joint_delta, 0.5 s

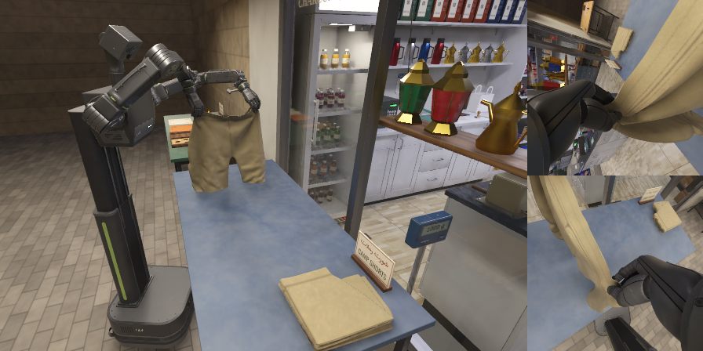R joints 132 -14 -99 93 117 -73 145, 318 212 495, -23 43 -87, 70 -55 -46, 0, tips 17 43 101, 19 52 107, 3 43 104, -11 40 102, -23 42 92. L joints 112 63 -104 88 106 -55 -55, 603 332 494, 40 24 -88, -39 92 7, 0, tips 14 -42 101, 19 -52 106, 5 -48 105, -11 -42 103, -23 -44 92. Torso joints 918. Base. Camera 726 -1215 835, -4 90 -43, 100 5 0

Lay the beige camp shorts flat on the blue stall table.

R444532487558430511538500t502528479i497471486m501491495l500500500 L466478486511474550527500t505471479i497528486m499511494r500500500l500500500 B500500500
